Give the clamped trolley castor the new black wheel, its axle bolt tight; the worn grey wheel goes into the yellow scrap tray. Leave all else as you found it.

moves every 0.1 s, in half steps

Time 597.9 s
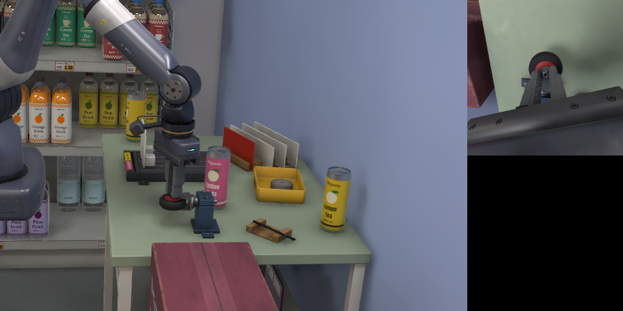C520 R483658624501600500438501578015e422545643

R499498502498388499500
R498498499498388499500
R498500499500388500500
R498500499500388500500
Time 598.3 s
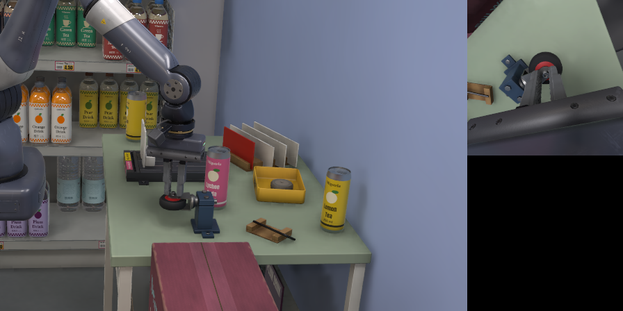C520 R483658624501600499400501506015e422544643

R498500499500388500500
R498498499500388500500
R500498500500388500500
R500500500500398500500
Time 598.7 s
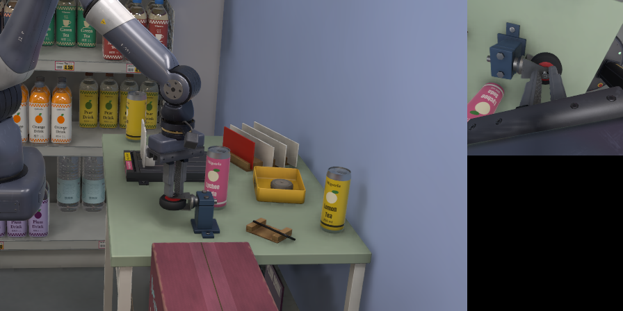C520 R483658624501600499429500430015e422544643

R500500500500436500500
R498500499500476500500
hold
R498498499500500500485
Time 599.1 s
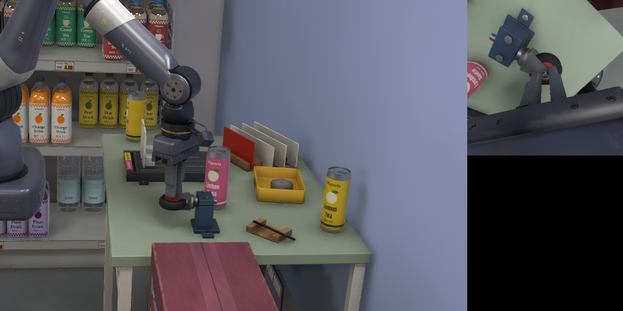C520 R483658624501600499452500412015e422545643

hold
hold
hold
R500500500500508500500
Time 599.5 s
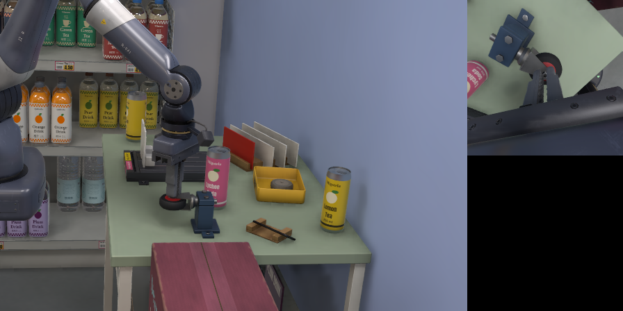C520 R483658624501600499452500412008e422545643

R500500500500546500500
R500500500500588500500
R500500500500610500500
R500500500500612500500
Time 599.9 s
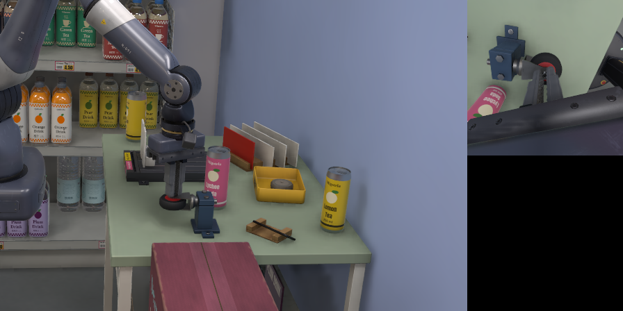C520 R483658624500600499413500451008e422545643

R500500500500610500500
R500500500500612500500
R500500500500612500500
R502500501500612500500
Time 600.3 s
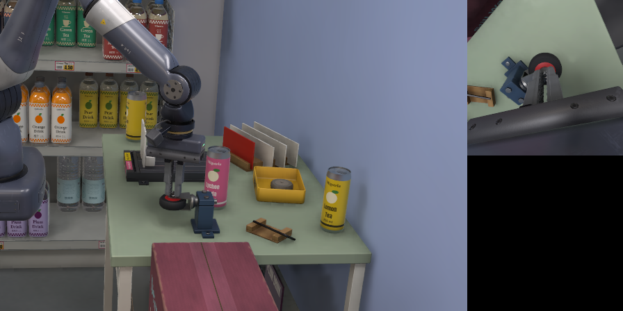C520 R483658624500600500405500531008e422545643

R502500501500612500500
R502500501498612499500
R502500501498610499500
R502500501500610500500
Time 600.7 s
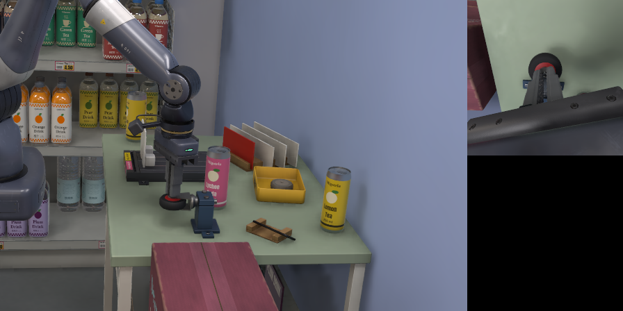C520 R483658624500600499459501591008e422545643

R503500499501612498500
R503500499499612497500
R503500499498612499500
R503500499500612500500
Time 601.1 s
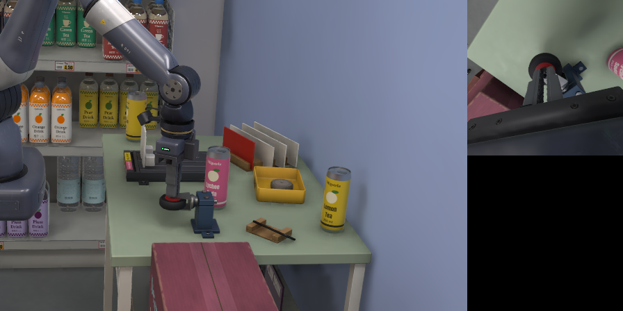C520 R483658625500600500541500591008e422545643

R503500499498610499500
R503500499498612499500
R503500499498612499500
R502500496498612499500
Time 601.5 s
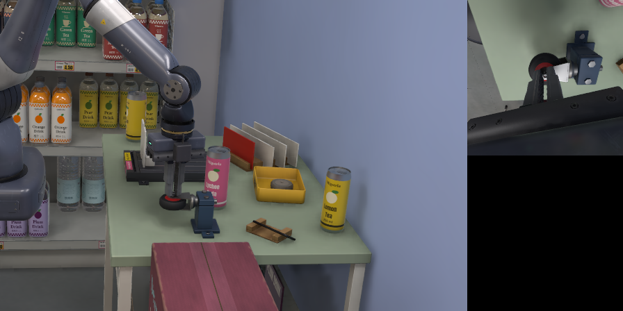C520 R483658625500600500595500531008e422545643

R502500496498610499500
R502500496498610499500
R501500498498610499500
R501500498498610499500
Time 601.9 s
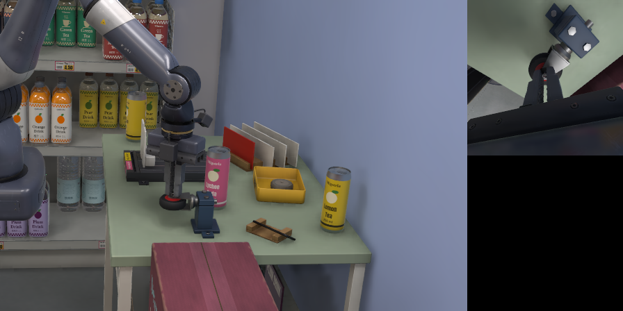C520 R483658625501600500587499451008e422545643

R499500497500612500500
R499500497500612500500
R499500497499612502500
R499500497500604500510
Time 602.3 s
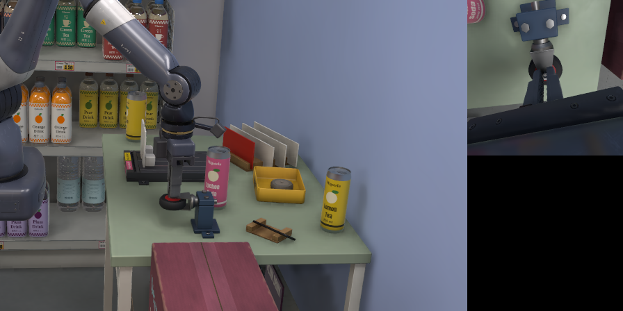C520 R483658625501600500521500402008e422545643

R498500499500564500507
R498500499499524502500
hold
hold
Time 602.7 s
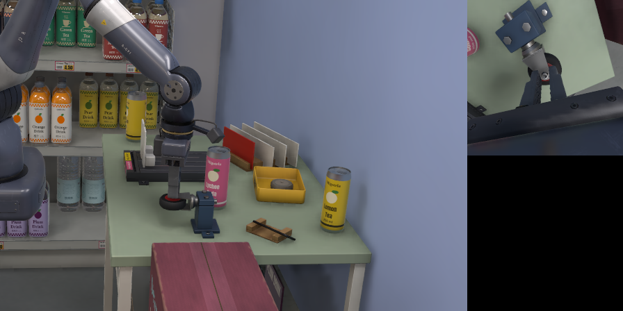C520 R483658624500600499493499400015e422545643

hold
R500498500500454500500
R500498500500408500500
R497498501500388500500
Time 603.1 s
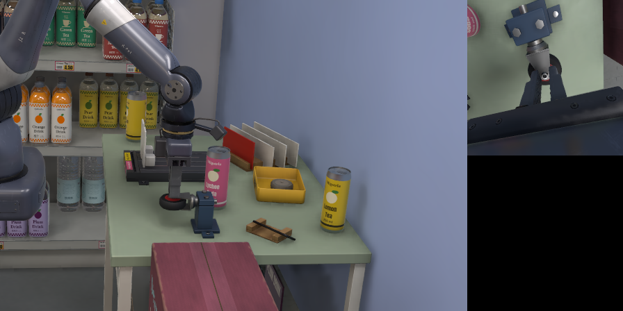C520 R484658624500600499526499403015e422545643

R497500501500388500500
R498500499500390500500
R498500499502390501500
R498498499502390501500
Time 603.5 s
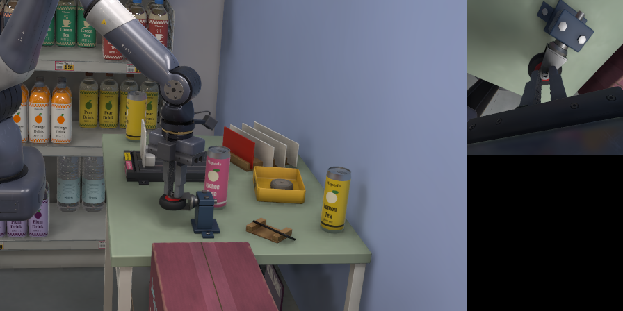C520 R483658624500600499589499454015e422545643

R500498500500388500500
R500498500501386498500
R500500500500388500500
R498500499500388500500
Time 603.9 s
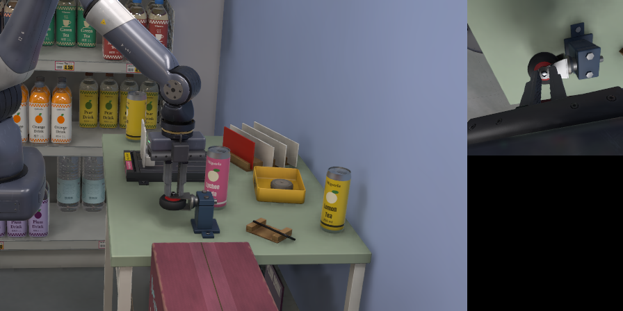C520 R483658624501600499593500536015e422545643

R498500499500388500500
R498498499500388500500
R500498500500388500500
R500500500500388500500
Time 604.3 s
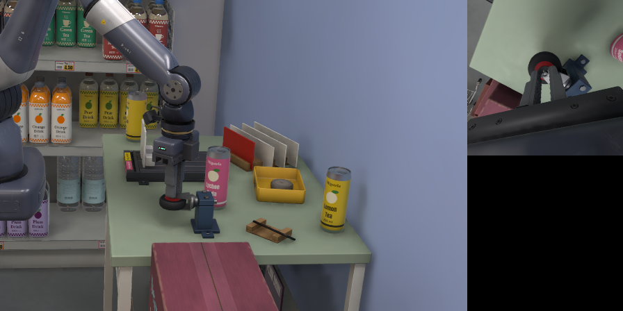C520 R483658624501600499536500593015e422545643

R498500499500388500500
R497500501500390500500
R497498501500388500500
R500498500500388500500
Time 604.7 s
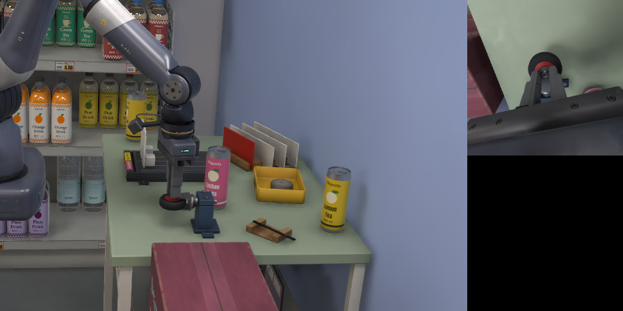C520 R483658625501600499464501593015e422545643

R500500500500390500500
R498500499500390500500
R498500499500388500500
R498498499500386500500
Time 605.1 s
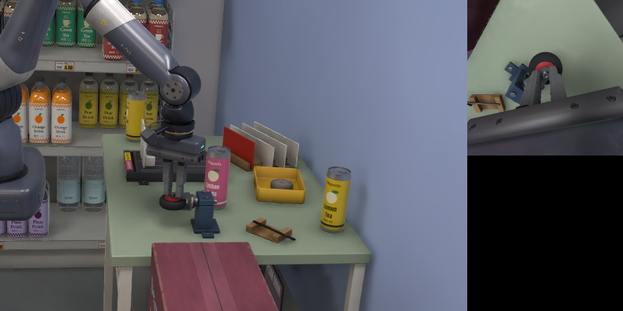C520 R483658624501600500404501526015e422545643

R500498500500390500500
R500498500500390500500
R498500499500388500500
R498500499500388500500
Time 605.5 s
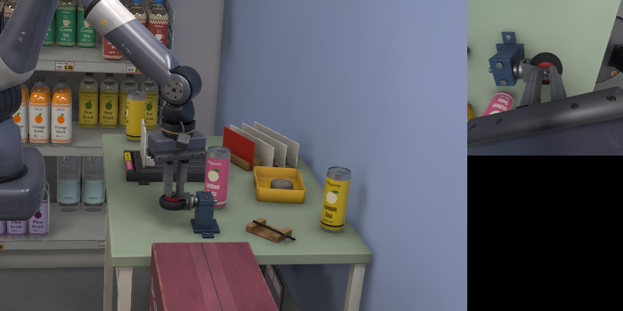C520 R483658624500600500416500446015e422545643

R498500499500396500500
R500498500501436498500
R499498502501476498500
R498500499500496500500
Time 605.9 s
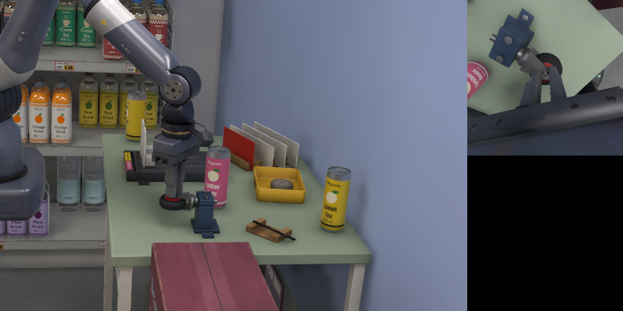C520 R483658624501600500452500412015e422545643

R498500499500500500485
hold
hold
hold
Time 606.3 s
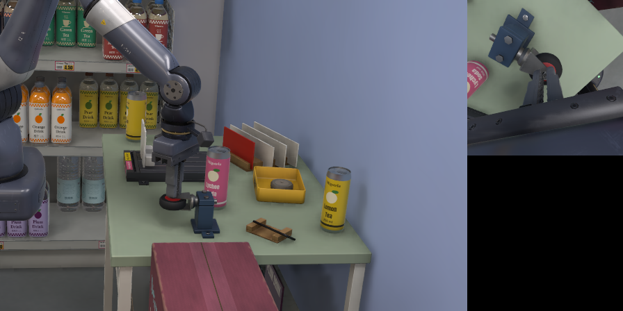C520 R483658624501600500452500412008e422545643

R498498499500508500500
R498498499500544500500
R500498500500582500500
R500498500500600500500
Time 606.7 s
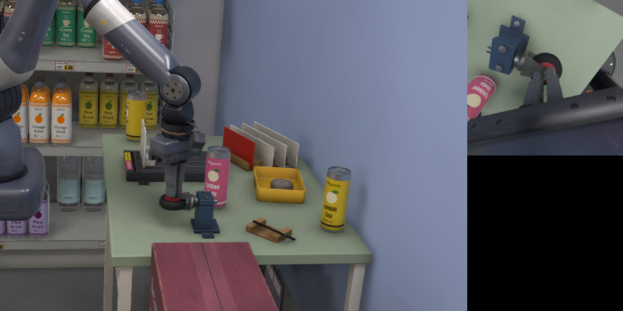C520 R483658624501600500427500432008e422545643

R500498500500606500500
R499498502500606500500
R499498502500606500500
R500498500500604500500
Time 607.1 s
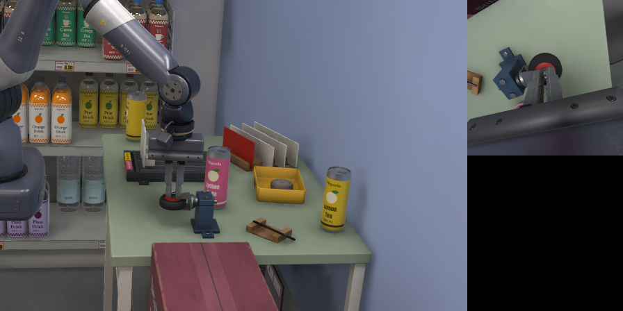C520 R483658624501600499400501505008e422545643

R502498501500604500500
R502498501500604500500
R502498501500604500500
R502498501500606500500
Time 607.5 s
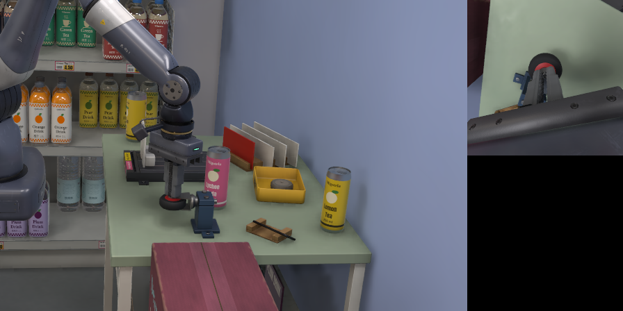C520 R483658624501600499432501574008e422545643

R502498501500604500500
R502498501500604500500
R503498499500606500500
R503498499500606500500
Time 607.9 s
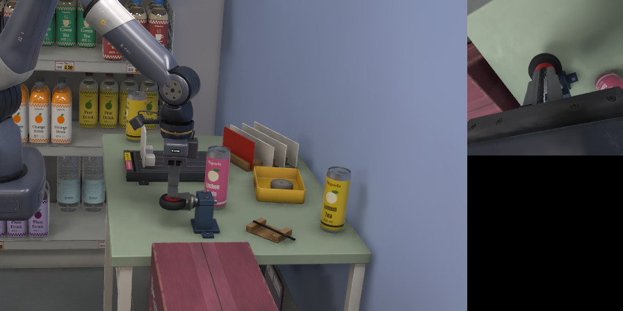C520 R483658625500600499505501600008e422545643

R503498499500604500500
R503498499500606500500
R503498499498606499500
R503498499498604499500
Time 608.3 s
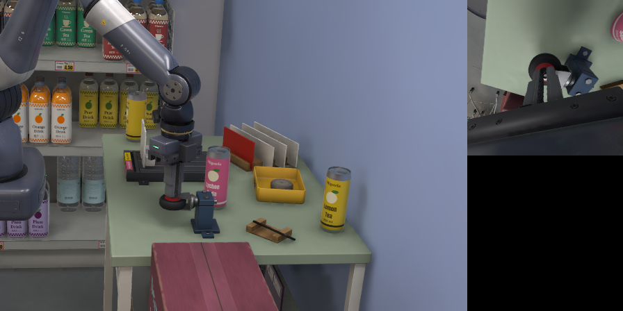C520 R483658625500600500574500568008e422545643

R503498497498606499500
R502498496498606499500
R502498496498604499500
R502498496498606499500
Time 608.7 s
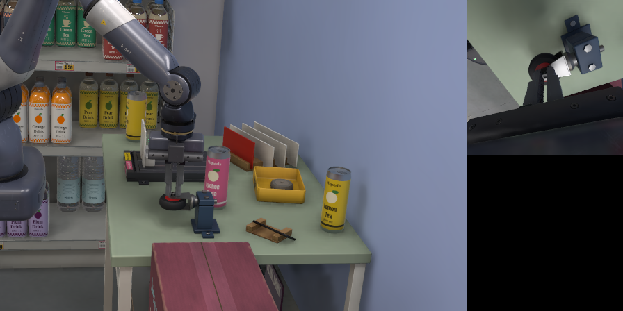C520 R483658625501600500600499495008e422545643

R502498496498600499516
R501498498500564500500
R498500499500524500500
R498500499
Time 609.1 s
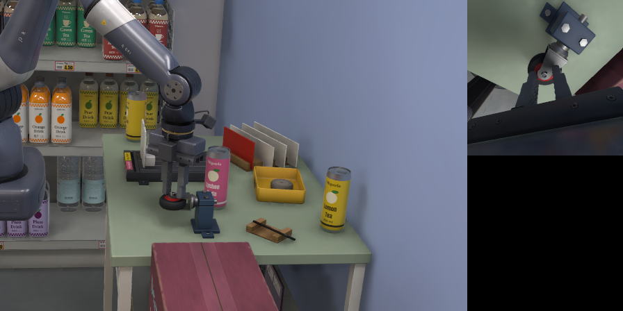C520 R483658624501600500587499450024e422545643

hold
hold
R500478500500494500500
R502460501500484500489
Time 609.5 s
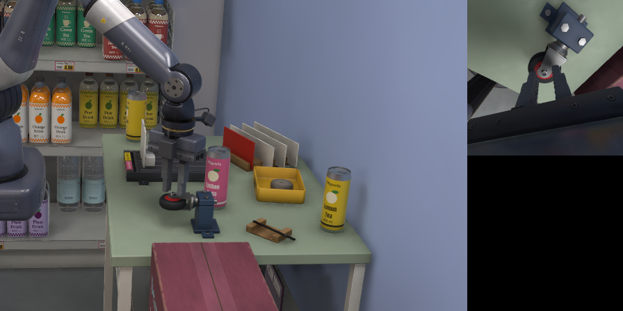C520 R484655624501600499588499453024e421544643

R506464500498464499500
R509478499498444499500
R512486498498434499500
R513490499498432499500
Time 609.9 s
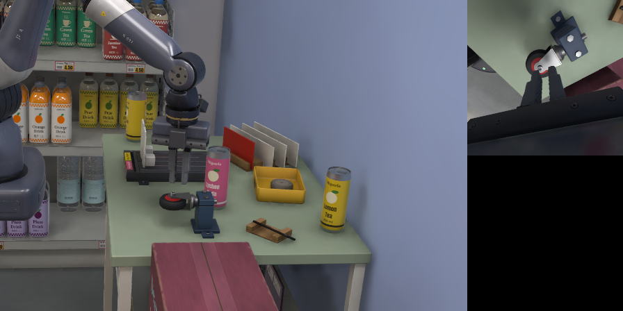C520 R486651624502600498600498493013e419543645

R517492501496432498500
R519494501496434498500
R522494500498434499500
R522496500498432499500
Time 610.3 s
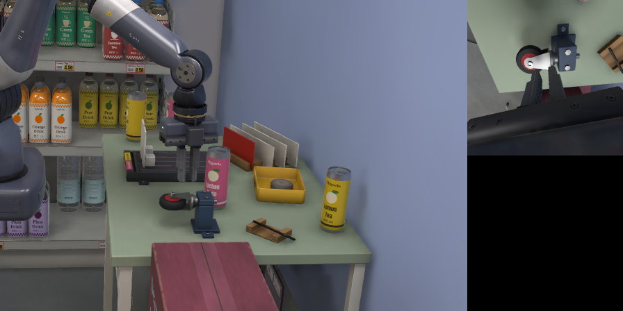C520 R490649625503600497591498542013e421544645

R523496501496432500500
R526496500496434500500
R528498501496432500500
R530500502496434500500
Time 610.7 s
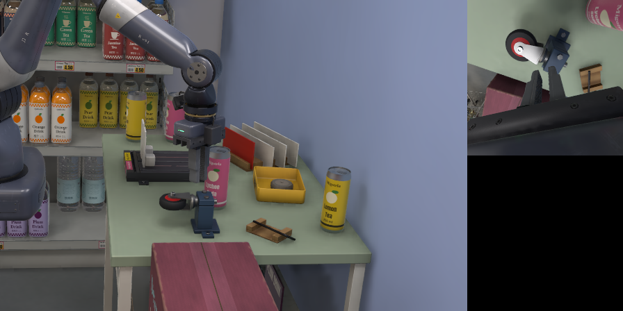C520 R496649625505600495558501581013e424545645

R532500501496434500500
R530500500496434500500
R532500501496432500500
R532502501495432502500
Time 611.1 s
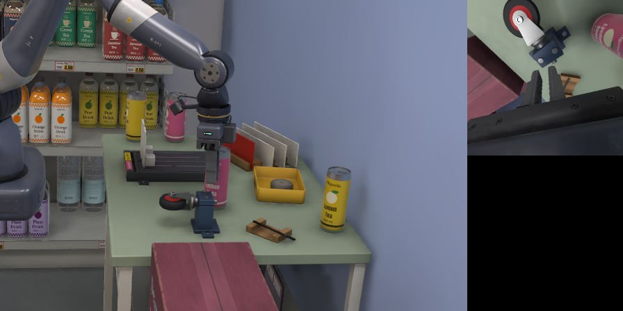C520 R504649625506600494512505599013e428548645

R532504501495434502500
R532504501495434502500
R532504501493432501500
R534504501493432501500
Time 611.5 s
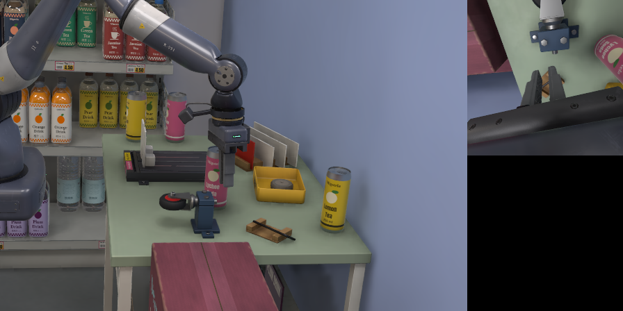C520 R511650625507599493462510592013e433552645

R534504501495434502500
R532506501495432502500
R530508500493434501500
R530508500493432501500
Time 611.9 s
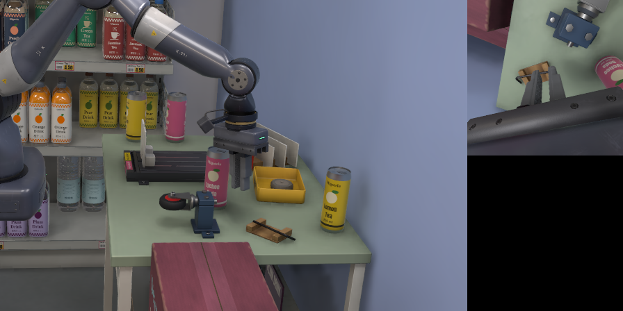C520 R519652626509599492422512562013e438556645

R530508500492434503500
R528508501492434503500
R526508500492434503500
R524510499492432503500
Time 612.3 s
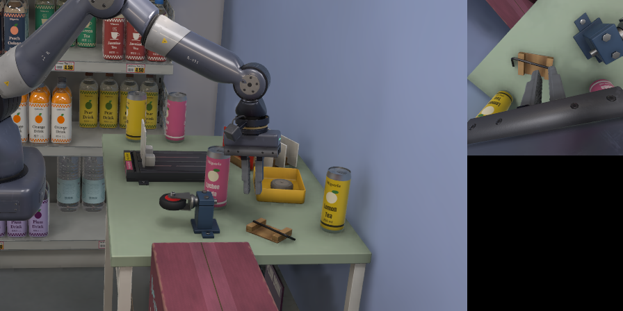C520 R525654626510599491402512516013e443560645

R522510499490432502500
R522510500490434502500
R520510500492434503500
R518512499492434503500
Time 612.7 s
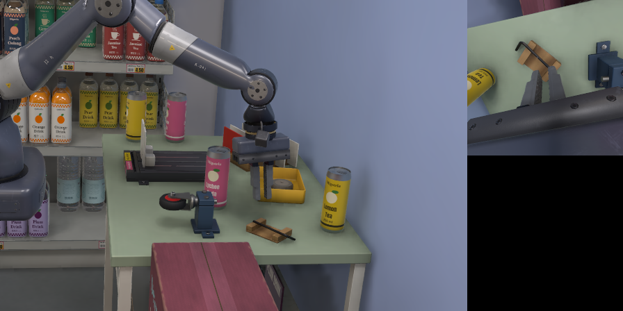C520 R530657626512599490406508466013e446564645

R514512497490434504500
R512512498490438504500
R509512499492450503500
R507512499495464502500
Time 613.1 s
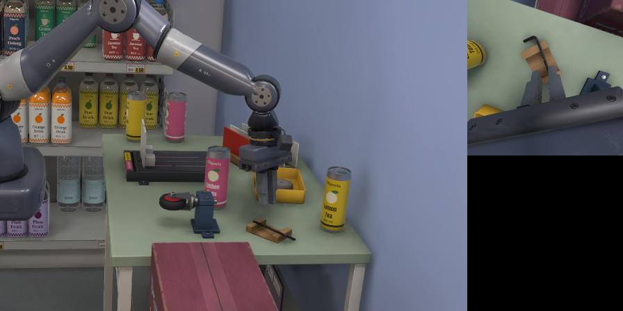C520 R533660625514598488429502430013e449567645

R503506499497482501500
hold
hold
hold
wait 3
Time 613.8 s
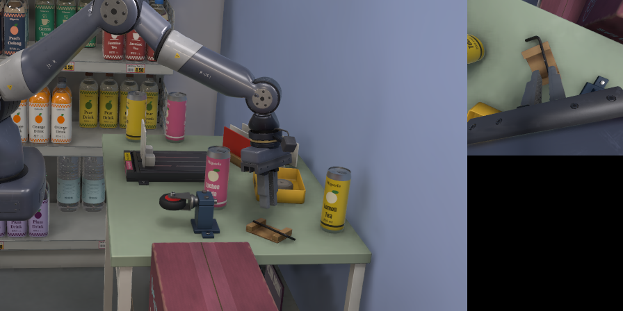C520 R533660625514598488432501427013e449568645

R496498498
hold
hold
hold
R501516498500500500496
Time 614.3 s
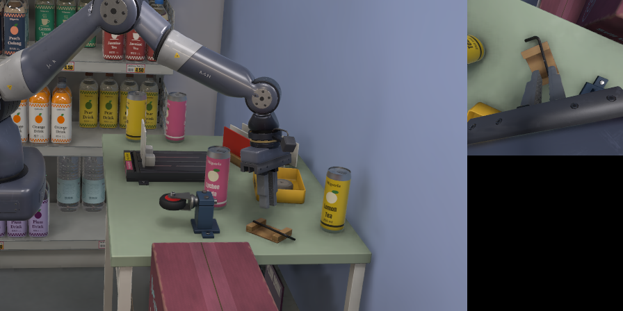C520 R533660625514598488432501427013e449568645

R502536496
R504550495501502498500
R505552493
R504542495500502500500
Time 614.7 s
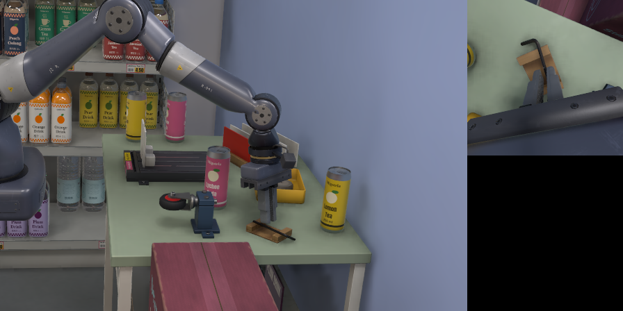C520 R534670624514598488431502427009e453573644

R502528496
R500512500
hold
hold
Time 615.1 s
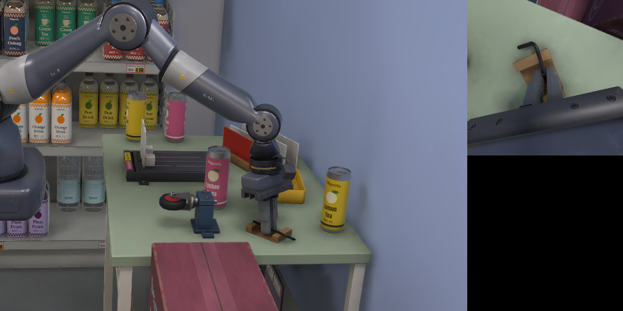C520 R535674624514598488431501428009e454575643

R498498499500500500491
hold
hold
hold
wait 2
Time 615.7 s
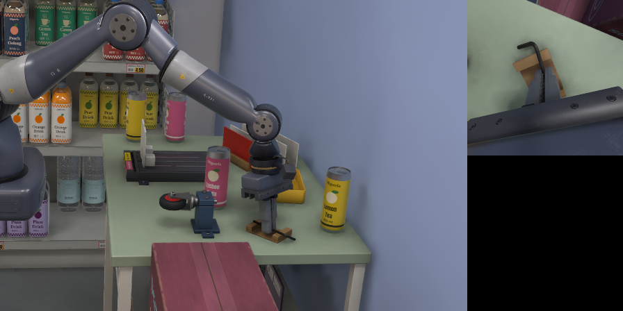C520 R535674624514598488431501428004e454575643

R498478499
R496458498496498500500
R481446494478494506500
R463442489460488513500
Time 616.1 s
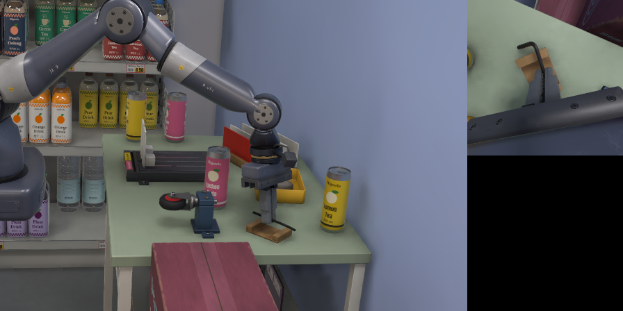C520 R533667623512598482432495427004e452571645

R448440485447482517500
R433440483443478517500
R422440485446474514500
R416440484452470512500
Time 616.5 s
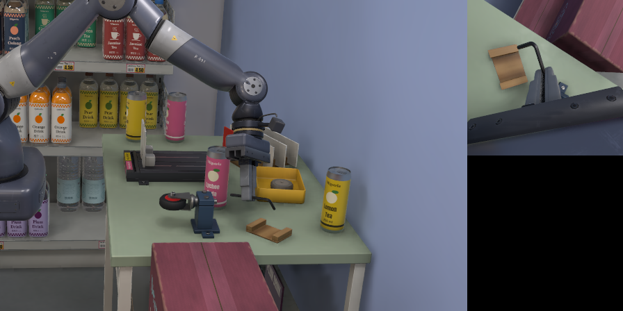C520 R520654620508584447447458426004e444560654

R411442484456466512500
R410448488459464511500
R411452489461462510500
R411454491464458509500
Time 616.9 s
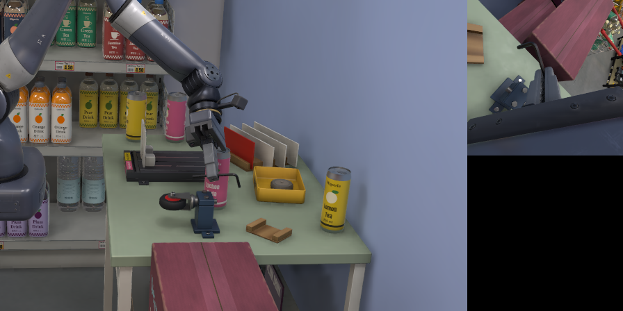C520 R501643617520564426470432433004e428547658

R411460491468454510500
R414470492471450512500
R422482495473446513500
R434496498477444514500
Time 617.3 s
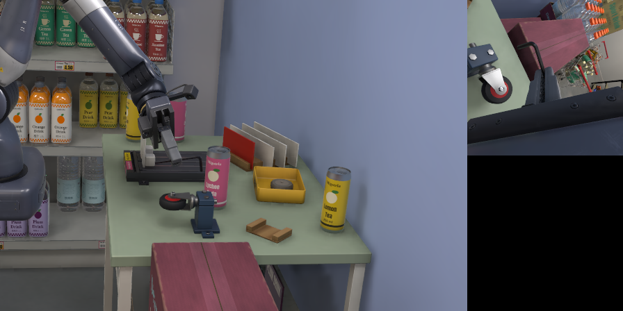C520 R483636616544549425499417445004e410538658

R448514500483444515500
R462530502488448514500
R479540504494464510500
R492542503498484506500
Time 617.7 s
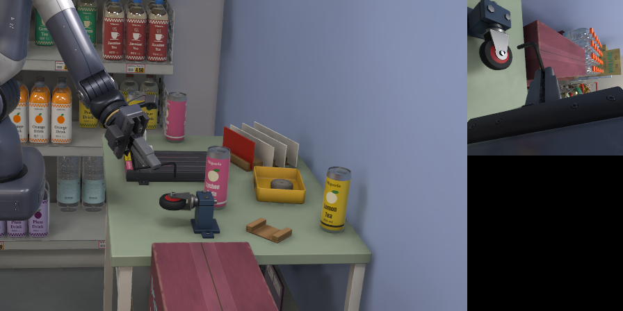C520 R475642616564547439525413458004e405536654

R502526501
hold
hold
hold
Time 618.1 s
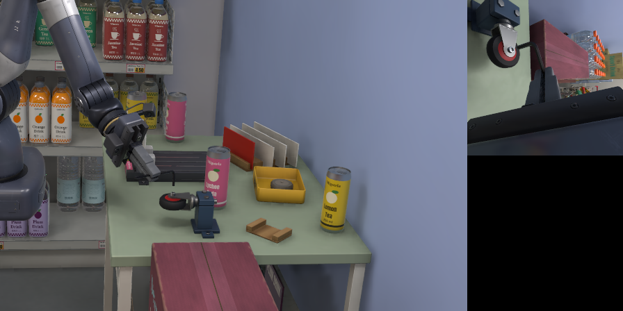C520 R475645616565547440526413459004e410538654

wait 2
R501500498
R501500498498498499500
hold
R500500500500500500500
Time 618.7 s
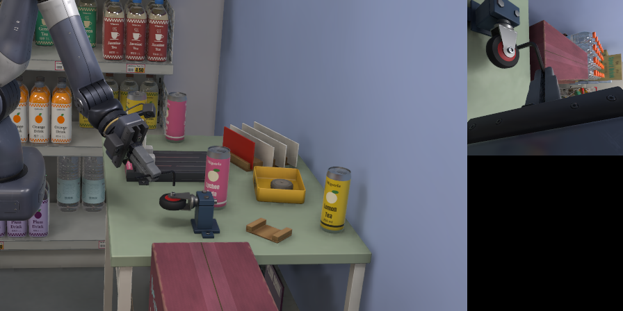C520 R475645616565547440526412460004e410538654

hold
hold
R497510501500504500500
R496518505498508499500
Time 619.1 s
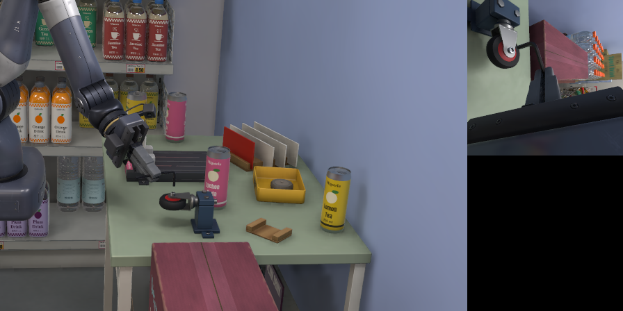C520 R475646616565547440526412459004e411539654

R498516504498506499500
R498510499
R500508496
R502506496
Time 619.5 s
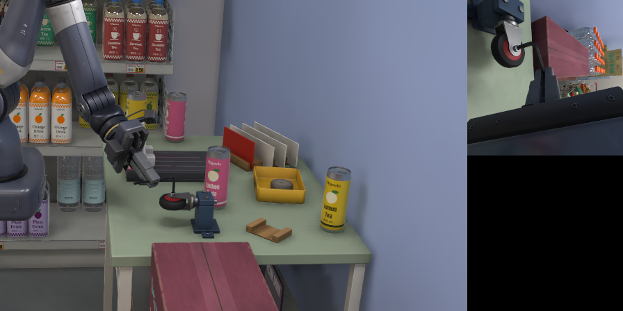C520 R475649617563546438525412459004e416541654

R501506498
R500506500
hold
hold
